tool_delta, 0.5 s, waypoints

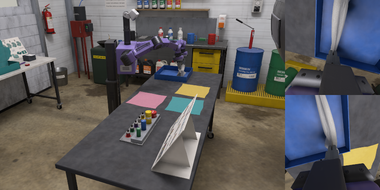R 356 697 2243, 15 99 -6, 91 -16 -37, 2. L 423 697 2409, 14 99 -5, -91 15 38, 2. Base. Camera 817, -1 40 92, 100 2 0

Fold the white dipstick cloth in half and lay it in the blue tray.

R499455533487500500498 L500544533513501500498
